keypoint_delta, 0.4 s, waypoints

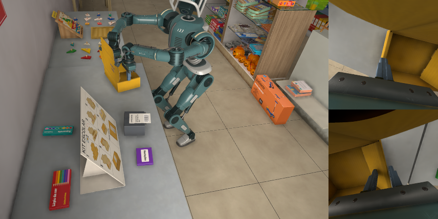R -291 902 1511, -1 100 2, -50 -2 86, 32. L -170 882 1311, -2 100 0, -51 0 86, 0. Base. Camera 972, 4 65 76, 100 -7 0

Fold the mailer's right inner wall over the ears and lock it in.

R502537492490502519490493519 L499518500502500500502500500 B500500500
